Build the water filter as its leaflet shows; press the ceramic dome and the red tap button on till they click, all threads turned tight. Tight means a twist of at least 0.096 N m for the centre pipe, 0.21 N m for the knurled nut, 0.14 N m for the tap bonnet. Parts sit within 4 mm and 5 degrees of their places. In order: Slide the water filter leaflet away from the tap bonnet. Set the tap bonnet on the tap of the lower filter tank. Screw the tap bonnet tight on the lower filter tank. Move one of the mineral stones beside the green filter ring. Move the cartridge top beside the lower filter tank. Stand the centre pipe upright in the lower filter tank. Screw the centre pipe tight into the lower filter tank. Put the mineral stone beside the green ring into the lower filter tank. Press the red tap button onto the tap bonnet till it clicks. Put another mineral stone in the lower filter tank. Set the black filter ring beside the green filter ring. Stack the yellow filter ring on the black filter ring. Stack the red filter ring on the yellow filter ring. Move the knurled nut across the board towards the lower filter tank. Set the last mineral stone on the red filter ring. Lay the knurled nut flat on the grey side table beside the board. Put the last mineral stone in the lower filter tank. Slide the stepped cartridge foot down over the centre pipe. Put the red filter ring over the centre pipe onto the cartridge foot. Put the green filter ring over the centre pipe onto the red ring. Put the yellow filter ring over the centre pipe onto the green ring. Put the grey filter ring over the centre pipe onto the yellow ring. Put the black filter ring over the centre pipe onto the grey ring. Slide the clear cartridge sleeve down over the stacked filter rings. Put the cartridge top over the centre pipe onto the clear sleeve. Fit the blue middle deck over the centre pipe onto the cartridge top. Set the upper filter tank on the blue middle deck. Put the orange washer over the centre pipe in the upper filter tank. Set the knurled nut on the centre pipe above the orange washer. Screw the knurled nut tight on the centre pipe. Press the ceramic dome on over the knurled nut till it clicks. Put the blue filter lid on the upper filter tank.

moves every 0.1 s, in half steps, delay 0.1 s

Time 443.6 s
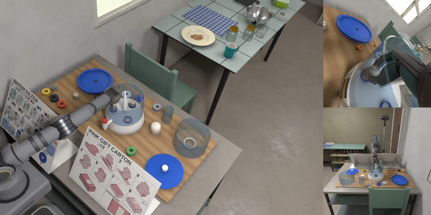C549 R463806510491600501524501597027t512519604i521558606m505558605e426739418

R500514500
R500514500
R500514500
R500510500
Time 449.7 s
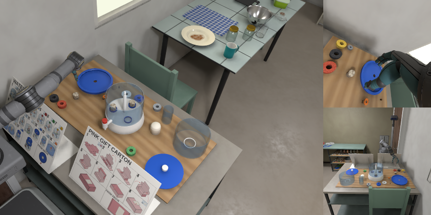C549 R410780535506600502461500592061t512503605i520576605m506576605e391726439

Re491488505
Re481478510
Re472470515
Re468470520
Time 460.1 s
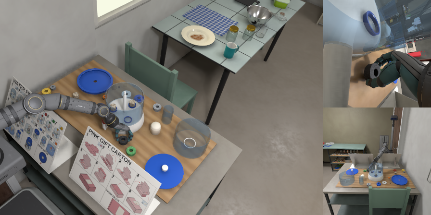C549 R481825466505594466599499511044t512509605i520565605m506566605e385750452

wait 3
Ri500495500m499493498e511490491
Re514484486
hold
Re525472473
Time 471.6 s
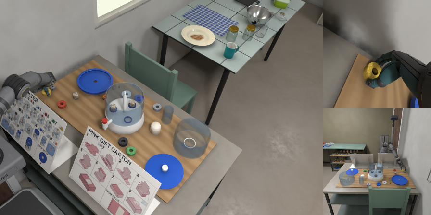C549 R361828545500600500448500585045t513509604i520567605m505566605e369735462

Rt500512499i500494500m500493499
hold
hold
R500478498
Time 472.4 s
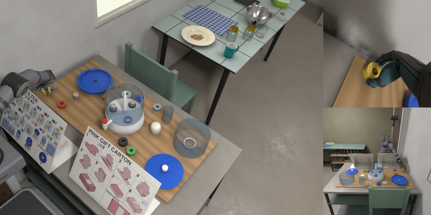C549 R362822544500600501450500587044t513510604i520566606m505566606e369731460

R599434436498550500500
R612440426498556502500
R616442424498558500500
R618444422500560500500
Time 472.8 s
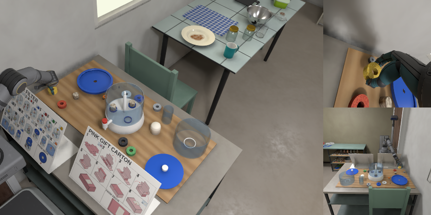C549 R377812534500600500475500597044t513510604i520566606m505566606e372717452

R618444422500560500500
R618444422500560500500e484440450
R618444424498560500500e475446459
R618444424498562500500e468452466
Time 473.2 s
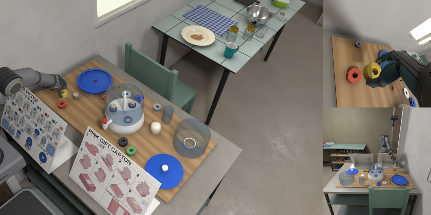C549 R392805524500600500503500600044t513510604i520566606m505566606e373707442

R616444424500562500500e468460472
R616444424500560500500
R616444424500560500500
R618442424500560500500
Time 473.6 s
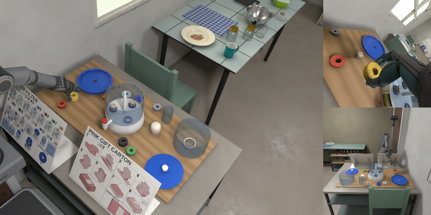C549 R413795510500600500539500592044t513510604i520566606m505566606e369700437

R618444424498560500500
R618444424498560500500
R618442424498562500500
R618444424500562500500
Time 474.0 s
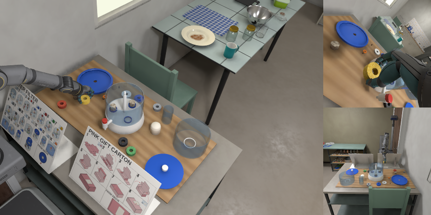C549 R431787498499600500566501575044t513510604i520566606m505566606e364698436

R618446424500562498500
R620454421500562498500
R621464419498562498500
R623478419498564500500
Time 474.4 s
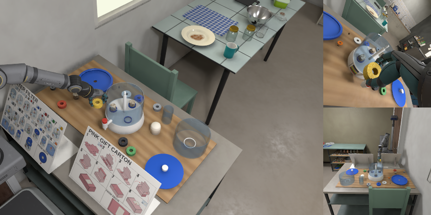C549 R449779486499600500587501549044t513510604i520566606m505566606e363699439

R624498421500564500500
R610534429500556500500
R594570441500548498500
R575602451500538498500e554588534
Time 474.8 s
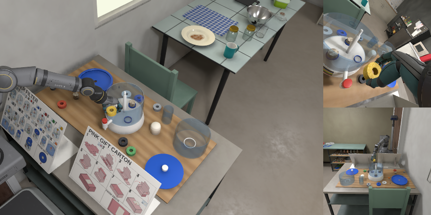C549 R467779474498600500598502519044t513510604i520566606m505566606e370707445

R560624461500532498500
R552634466500528498500
R547636468500524500500
R535628476500518500500
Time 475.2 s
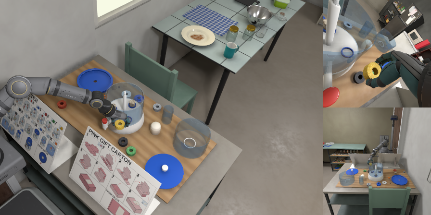C549 R477798468499600500600501501044t513510604i520566606m505566606e378721450

R522614483500512500500
R511592491
R505568495
R502542498
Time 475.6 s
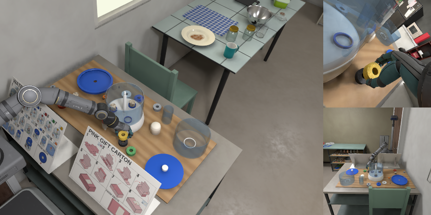C549 R481815465499600500600501494044t513510604i520566606m505566606e384735451

R500522500
Rt502512499i499494499
hold
hold
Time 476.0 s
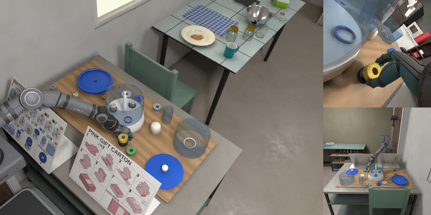C549 R481819465499600500600501494044t513509604i520566605m505565606e386738450

hold
R500506498500500498500
R500512498
R500516498498500498500t499512499
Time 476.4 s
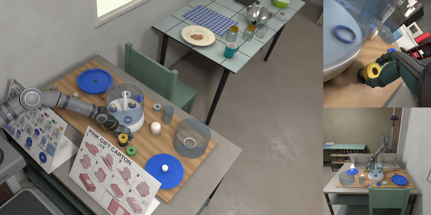C549 R481820465499600500600501494044t514509605i520566605m505565606e386739451

R500516498
R502514500
R500512500
hold
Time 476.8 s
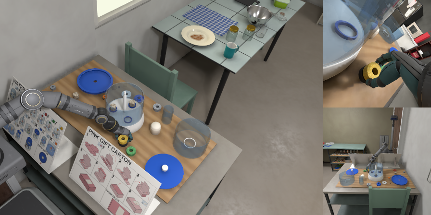C549 R481823465500600499600500494044t513509605i520566605m505565606e386740451

R500504500
hold
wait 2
R500500498500502500500t500506500i500497500m500497500
R500500500500504500500t500499500i500499500m500499500
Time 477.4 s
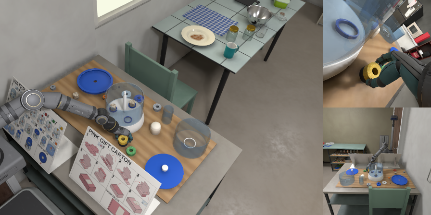C549 R481823465500600499600500494044t513509605i520566605m505565606e386741451

Ri500501500m500501500
R500496500t500499500i500502500m500502500
R500480500500498500500t500499500i500503500m500503500
R500456498t500498500i500503500m500503500
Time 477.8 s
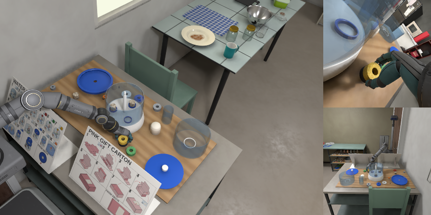C549 R481823465500600499600500492048t513507605i520568605m505567606e386742451

R498424500500496500500t500493500i500508500m500509500
R495400505500494500500t500495500
R479382513500486500500t500498500
R466372520500478500500
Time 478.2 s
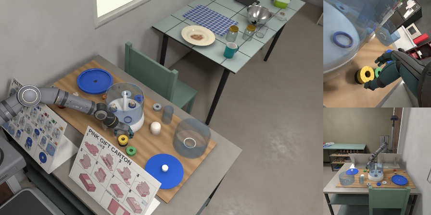C549 R480812465500600499600500495060t513502605i520575605m505575606e384735451

R453368528500470500500
R445368533500464500500e447394476
R438372536500460500500
R430382540500456502500
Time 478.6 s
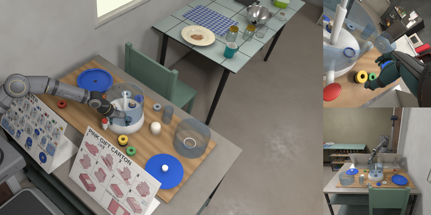C549 R475794469501600499600499508061t513503605i520576605m505576606e377719449

R414410553500446502500
R397442563500434502500
R384474572500424500500
R378496573500420500500
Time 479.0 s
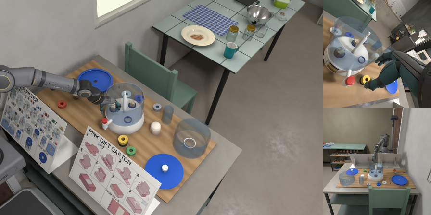C549 R460778478501600499592500539061t513503605i520576605m505576606e369704442

R380520575500422500500
R384540572500424500500
R387560570500428502500
R391568567500428502500
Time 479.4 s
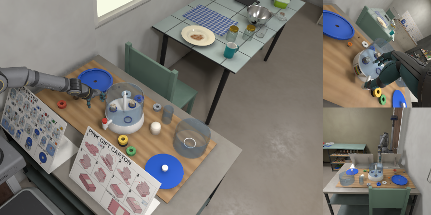C549 R442782489501600499568500573061t513503605i520576605m505576606e367697434

R391572565500430502500
R393574565500430502500e538524501
R393574565502430502500e540530511
R393576567502430502500e541538519
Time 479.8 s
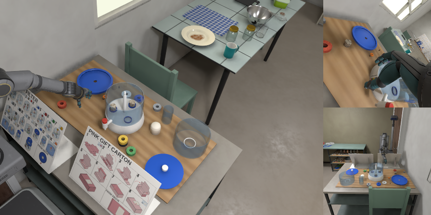C549 R425793500501600499536501593061t513503605i520576605m505576606e371699431

R393576567502430502500
R393574567500430500500
R393574565500430500500
R393572565500430500500
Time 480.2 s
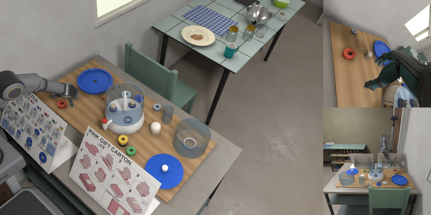C549 R408805511501600500499500600061t513503605i520576605m505576606e377705435

R402568558500436502500
R414560553500444502500
R432548540500456502500
R449536530502468500500
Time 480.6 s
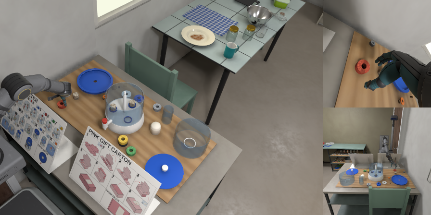C549 R395814519500600499469501595061t513503605i520576605m505576606e380715443

R468520518502480500500
R485510508
hold
hold
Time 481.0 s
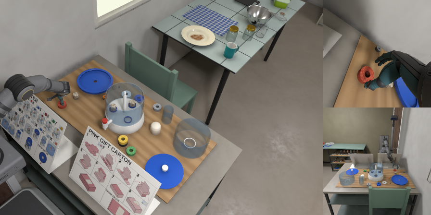C549 R388819523500600500455500589061t513503605i520576605m505576606e380720447

hold
R502508500
R502520500
R502532500
R502538500
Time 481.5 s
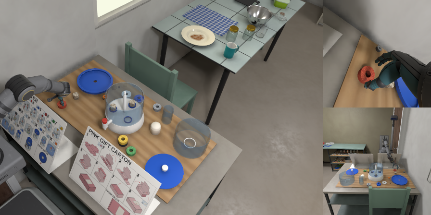C549 R388821523500600500455500589061t513503605i520576605m505576606e381721447

R502540498
R500540498
R500530500
hold
